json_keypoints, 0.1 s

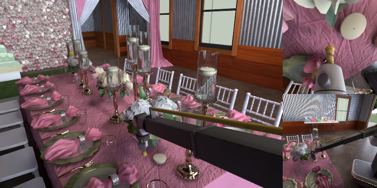R 862 597 59, 5 -3 -100, 0 -100 3, 40. Camera -12 417 711, 92 19 -35, 19 -98 -4
{"arm": {"points": [855.4, 600.5, 178.9, 861.5, 626.8, 58.2, 861.5, 566.8, 60.0]}}

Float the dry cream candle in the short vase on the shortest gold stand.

{"arm": {"points": [839.8, 569.9, 203.4, 856.7, 590.1, 82.5, 856.4, 530.3, 87.4]}}
